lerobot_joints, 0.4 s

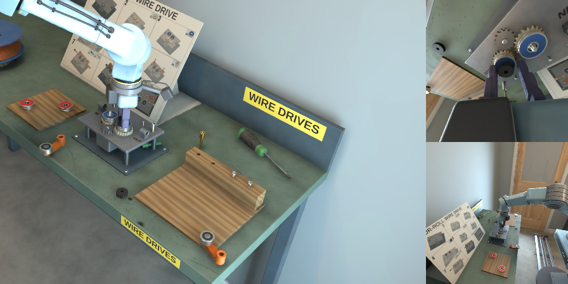R joints -37 60 -61 92 36 76 152, 618 31 90, -2 1 -100, 53 85 -1, 32. Torso joints 520. Base. Camera -2 -619 707, 68 44 -59, 62 -77 14
{"j1.pos": -37.3, "j2.pos": 60.4, "j3.pos": -60.6, "j4.pos": 91.8, "j5.pos": 35.7, "j6.pos": 76.4, "j7.pos": 151.9, "grip.pos": 45, "t1.pos": 520.0, "forward.pos": 0.0, "left.pos": 0.0, "turn_left.pos": 0.0}

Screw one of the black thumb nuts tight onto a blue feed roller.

{"j1.pos": -30.5, "j2.pos": 55.4, "j3.pos": -48.2, "j4.pos": 89.0, "j5.pos": 27.2, "j6.pos": 68.9, "j7.pos": 116.6, "grip.pos": 45, "t1.pos": 519.9, "forward.pos": 0.0, "left.pos": 0.0, "turn_left.pos": 0.0}
